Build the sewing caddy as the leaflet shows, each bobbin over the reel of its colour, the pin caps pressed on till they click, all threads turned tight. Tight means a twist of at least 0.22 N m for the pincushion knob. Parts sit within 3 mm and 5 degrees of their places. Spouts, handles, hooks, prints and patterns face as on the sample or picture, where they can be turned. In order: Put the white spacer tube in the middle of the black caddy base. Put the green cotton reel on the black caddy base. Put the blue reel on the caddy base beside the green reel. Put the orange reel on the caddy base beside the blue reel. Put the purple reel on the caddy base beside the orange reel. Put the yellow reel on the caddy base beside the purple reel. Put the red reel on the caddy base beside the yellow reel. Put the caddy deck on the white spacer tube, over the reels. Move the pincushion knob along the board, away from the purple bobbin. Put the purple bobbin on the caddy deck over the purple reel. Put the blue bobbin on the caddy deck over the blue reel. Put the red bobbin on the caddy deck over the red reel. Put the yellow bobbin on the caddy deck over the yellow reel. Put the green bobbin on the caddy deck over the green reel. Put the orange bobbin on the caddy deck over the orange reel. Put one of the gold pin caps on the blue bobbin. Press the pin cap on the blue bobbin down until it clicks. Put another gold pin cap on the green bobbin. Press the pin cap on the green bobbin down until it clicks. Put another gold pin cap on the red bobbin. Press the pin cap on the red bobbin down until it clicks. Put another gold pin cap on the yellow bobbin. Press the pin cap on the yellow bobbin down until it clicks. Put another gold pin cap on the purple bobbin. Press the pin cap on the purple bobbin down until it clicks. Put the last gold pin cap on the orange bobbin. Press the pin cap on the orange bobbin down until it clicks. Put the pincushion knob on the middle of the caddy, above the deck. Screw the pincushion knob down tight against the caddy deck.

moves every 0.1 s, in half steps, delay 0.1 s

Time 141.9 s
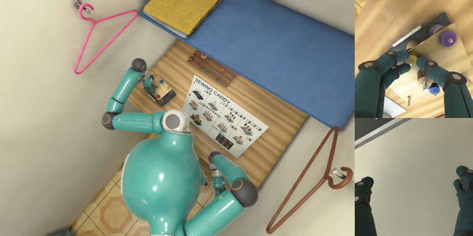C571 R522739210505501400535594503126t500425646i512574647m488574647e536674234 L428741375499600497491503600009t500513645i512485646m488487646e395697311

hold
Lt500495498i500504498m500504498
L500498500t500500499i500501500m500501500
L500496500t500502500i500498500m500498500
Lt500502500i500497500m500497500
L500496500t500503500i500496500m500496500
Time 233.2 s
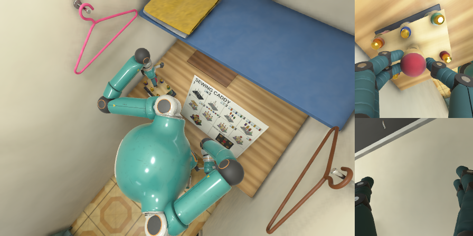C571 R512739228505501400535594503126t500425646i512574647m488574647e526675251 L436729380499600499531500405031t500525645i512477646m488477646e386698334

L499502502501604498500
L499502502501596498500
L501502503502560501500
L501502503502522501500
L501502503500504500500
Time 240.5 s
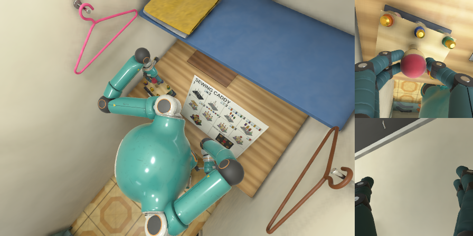C571 R512739228505501400535594503126t500425646i512574647m488574647e526675251 L436730380499600498585500447031t500525645i512477646m488477646e386699334

L498500499500604500500e498486496
L497500501501604498500
L497500501501604498500
L497500501502604501500
L497500501502596501500
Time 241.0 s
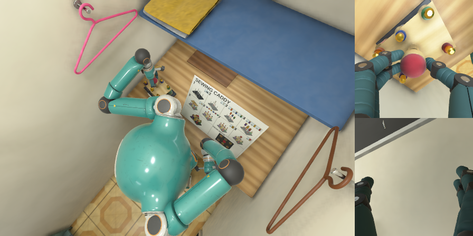C571 R512739228505501400535594503126t500425646i512574647m488574647e526675251 L436730380499600500494500400031t500525645i512477646m488477646e386700334

L499500502500560500500
L499500502500522500500
hold
hold
L499500502500496500500t500485495i500511497m500511497
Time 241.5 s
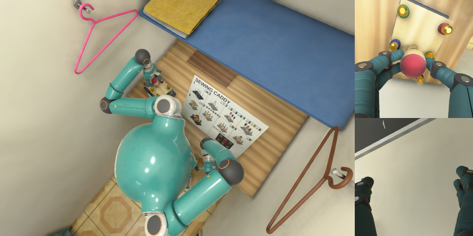C571 R512739228505501400535594503126t500425646i512574647m488574647e526675251 L436730380498600500449500414031t500525645i512477646m488476646e386702334

L499500502500494500500t500495499i500504499m500504499
L499500502500486500500t500501500i500499500m500499500
L499500502500472500500t500502500i500498500m500498500
L500500500500440500500t500503500i500497500m500497500
L500500500498412499500t500503500i500497500m500496500
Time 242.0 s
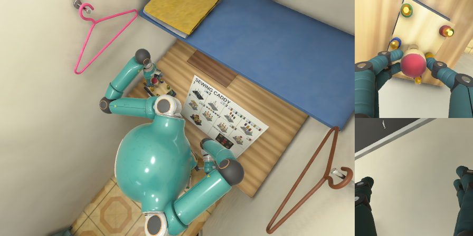C571 R512739228505501400535594503126t500425646i512574647m488574647e526675251 L436730380498600500459500409035t500527646i512475647m488475646e386701334

L502500501498400499500i500497500m500497500
L502500501500396500500e498486496
L502500501500396500500t500501500i500498500m500499500
L500500500500398500500
L500500500500398500500
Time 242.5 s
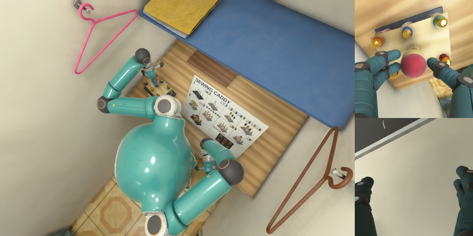C571 R512739228505501400535594503126t500425646i512574647m488574647e526675251 L436730380499600499547500412041t500530646i512472647m488471647e385697333

L500500500498398499500
L500500500498398499500e499486494
L500500500499398502500
L499500502499398502500
L499500502500398500500e498488492
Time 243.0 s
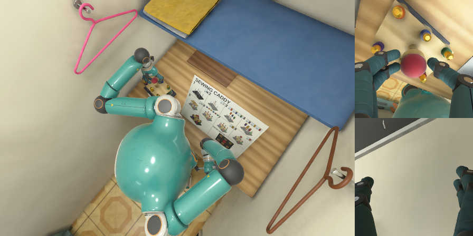C571 R512739228505501400535594503126t500425646i512574647m488574647e526675251 L436730380500600498599500488042t500530646i512471647m488471647e385691331

L500500500500398500500e499500494
L500500500500398500500e501502496
L498500499500398500500e501502496
L498500499497398501500e499500497
L498500499497396501500e499500497
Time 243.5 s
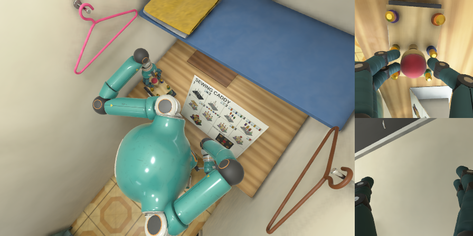C571 R512739228505501400535594503126t500425646i512574647m488574647e526675251 L436730381501600500567499574042t500530646i512471647m488471647e384690329

L500500500500396500500e501502496
L500500500500398500500e501502496
L498500499499398502500e499500497
L498500499497398501500e500500500
L500500500500398500500e500502500
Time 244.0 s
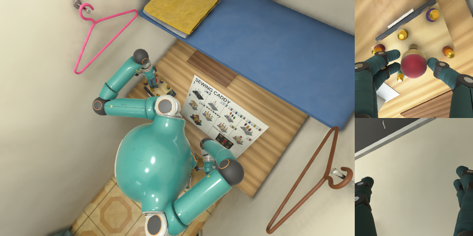C571 R512739228505501400535594503126t500425646i512574647m488574647e526675251 L435730380501600501477500597042t500530646i512471647m488471647e384690328

L501500498500398500500e499498497
L501500498498398499500e500500500
L501500498498398499500e501500503
L500500500499396502500e499502504
L500500500499398502500e501498503
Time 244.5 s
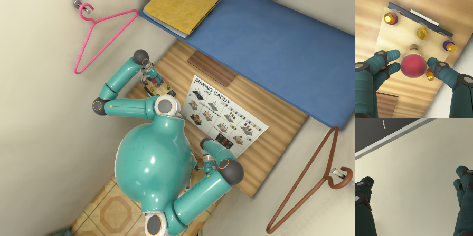C571 R512739228505501400535594503126t500425646i512574647m488574647e526675251 L436730380501600502407500537042t500530646i512471647m488471647e384690328

L501500498500406500500e502496501
L501500498500440500500
hold
L500500500500496500500
hold
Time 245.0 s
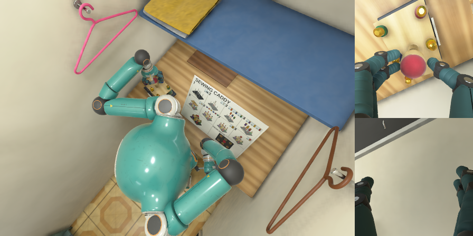C571 R512739228505501400535594503126t500425646i512574647m488574647e526675251 L436730380499600502404499472042t500530646i512471647m488471647e384690329

hold
L500500500498502499500t500496500i500504500m500504500
L500500500498504499500t500495500i500505500m500505500
L500500500500506500500t500495500i500505500m500505500
L500500500500514500500t500498500i500505500m500505500
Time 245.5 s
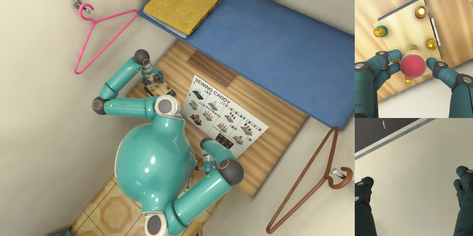C571 R512739228505501400535594503126t500425646i512574647m488574647e526675251 L436730380499600501404500473037t500527646i512473647m488474647e384690329

L500500500500548500500t500501500i500505500m500500499
L499500502502584501500t500498500i500501500m500501500e501526506
L499502502503600499500t500490497i500504498m500506498
L499502502501602498500t500483495i500510497m500512497
L499500502500604500500t500482494i500513496m500513496
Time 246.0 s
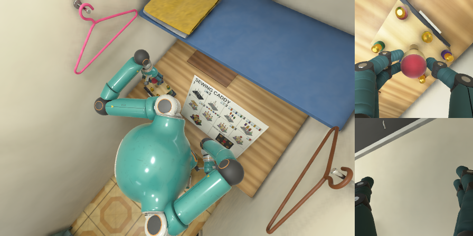C571 R512739228505501400535594503126t500425646i512574647m488574647e526675251 L435730380500600502404500527033t500526646i512476647m488475646e385694329

L502500501502606501500
L502500501502604501500t500483494m500514496e503522509
L502500501500604500500t500481493i500513496m500514496
L502500501500604500500t500480493i500514496m500515496
L502500501501604498500e506520512
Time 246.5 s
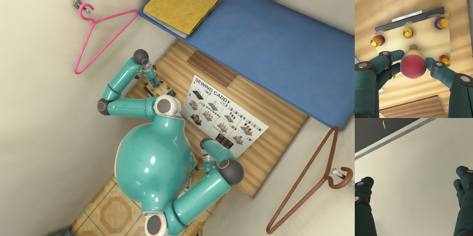C571 R512739228505501400535594503126t500425646i512574647m488574647e526675251 L435730380501600501468500595031t500525645i512477646m488476646e385699331

L503500499501606498500
L503500499502606501500e497490501
L503500499502604501500
L503500499500604500500
L501500498501604498500
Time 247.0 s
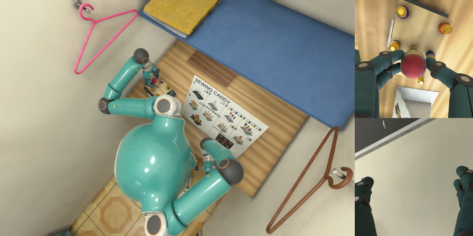C571 R512738228505501400535594503126t500425646i512574647m488574647e526675251 L436730381501600499561500579031t500525645i512478646m488476646e386700333

L501500498501604498500e498488496
L501500498501604498500
L501500498500604500500
L501500498503604499500e504506505
L499500497501604498500e497488493
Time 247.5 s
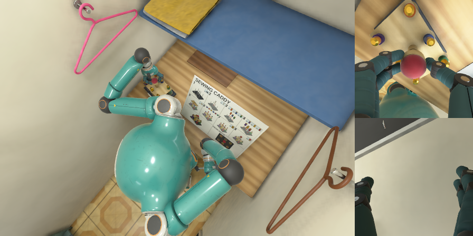C571 R512739228505501400535594503126t500425646i512574647m488574647e526675251 L436730381500600498600500493031t500525645i512478646m488476646e386700334

L499500497501604498500
L499500497500604500500
L499500497500604500500
L499500497500604500500e497492493
L499500497501606498500e496486488
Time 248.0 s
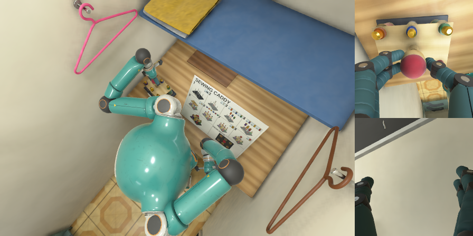C571 R512739228505501400535594503126t500425646i512574647m488574647e526675251 L436730380498600499550500413031t500525645i512478646m488476646e386701335

L498500499501606498500
L498500499500604500500
L498500499500596500500
L498500499500560500500
L500500500500522500500
